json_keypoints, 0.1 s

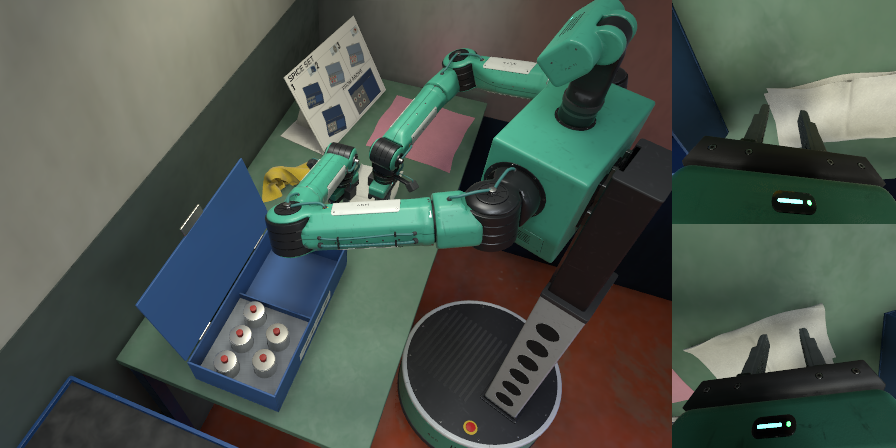R 440 93 934, -1 -1 -100, -22 97 -1, 43. L 528 178 927, 0 0 -100, 5 -100 0, 41. Base. Camera -140 946 2135, 41 -46 -78, -75 -66 -1
{"right": {"points": [440.6, 94.3, 1054.2, 446.6, 62.4, 934.5, 432.6, 123.8, 934.0]}, "left": {"points": [528.4, 178.8, 1047.5, 529.5, 147.9, 927.5, 526.6, 208.9, 927.4]}, "base": [0.0, 0.0, 0.000]}

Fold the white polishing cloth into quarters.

{"right": {"points": [432.6, 125.8, 1047.3, 440.7, 94.3, 927.5, 422.4, 154.6, 927.0]}, "left": {"points": [530.1, 185.0, 1045.3, 535.7, 155.6, 925.2, 523.4, 215.4, 925.5]}}
